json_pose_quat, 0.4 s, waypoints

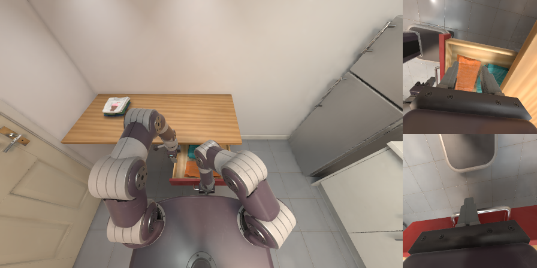R 256 -31 718, -1 0 -100, -1 100 0, 0. L 428 166 890, 0 0 -100, 100 0 0, 51. Base. Head 0 52. Camera 17 1 1652, 62 0 -79, 0 -100 0
{"right": {"position": [0.256, -0.031, 0.718], "rotation": [0.003, 0.004, -1.000, -0.001], "gripper": 0.000}, "left": {"position": [0.428, 0.166, 0.890], "rotation": [0.000, -0.708, -0.706, 0.001], "gripper": 0.051}, "base": [0.000, 0.000, 0.000], "head": [-0.001, 0.906]}

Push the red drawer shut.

{"right": {"position": [0.287, -0.030, 0.718], "rotation": [0.002, 0.004, -1.000, -0.001]}}
